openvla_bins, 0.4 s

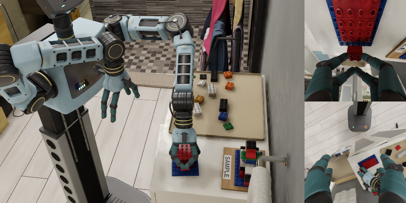R -101 9 1210, 8 76 64, 55 -57 61, 112, tips 19 -66 131, 19 66 131, -19 66 131, -19 -66 131. L 112 216 1279, 4 98 18, 100 -3 -8, 24, tips 19 19 130, 19 -21 131, -19 -6 128, -19 3 128. Base. Camera 1062, -8 -76 -64

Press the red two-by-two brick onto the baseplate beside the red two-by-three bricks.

128 128 128 128 128 128 255 128 128 128 128 128 128 128 128 128 128 128 128 129 129 130 125 129 132 22 128 128 128 127 128 127 128 128 128 128 128 128 128 128 128
